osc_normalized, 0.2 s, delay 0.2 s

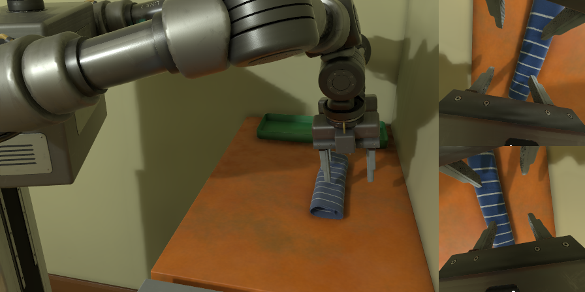R 625 -137 911, 20 13 -97, 92 -37 14, 66. L 658 -52 910, 7 -19 -98, -92 36 -14, 73. Base. Camera 337 -831 1283, 6 92 -40, 100 -8 -2

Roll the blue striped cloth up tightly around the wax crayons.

[-0.066, -0.013, 0.007, -0.057, 0.007, -0.013, -0.33, -0.037, 0.056, 0.011, 0.040, -0.028, 0.012, -0.32, 0.000, 0.000, 0.000]
